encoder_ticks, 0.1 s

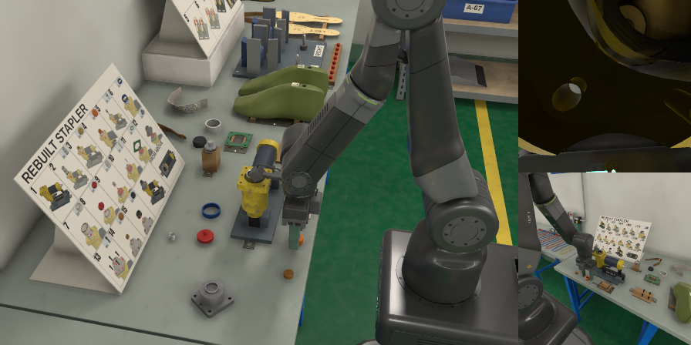R joints -6 28 123 0 29 6, 353 -36 824, 0 0 -100, 0 -100 0, 47. Torso joints 403. Base. Camera 261 821 1673, 15 -77 -62, -98 -20 1
1983,2367,3449,2047,2377,2115,47,403,0,0,2048

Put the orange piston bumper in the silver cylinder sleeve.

1983,2366,3449,2047,2378,2120,26,403,0,0,2048
